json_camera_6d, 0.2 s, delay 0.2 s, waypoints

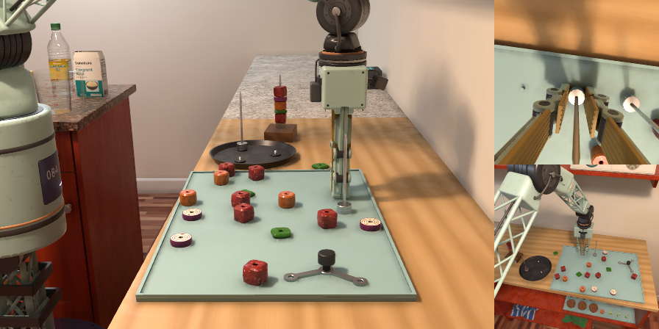R 187 37 1177, 3 95 30, -5 30 -95, 27. Base. Camera 1308, -3 -95 -30
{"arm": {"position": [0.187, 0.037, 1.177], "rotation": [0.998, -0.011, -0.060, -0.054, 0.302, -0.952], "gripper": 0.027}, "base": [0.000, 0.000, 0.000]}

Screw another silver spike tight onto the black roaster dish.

{"arm": {"position": [0.185, 0.023, 1.174], "rotation": [0.998, -0.006, -0.070, -0.065, 0.303, -0.951], "gripper": 0.000}, "base": [-0.001, 0.000, 0.000]}
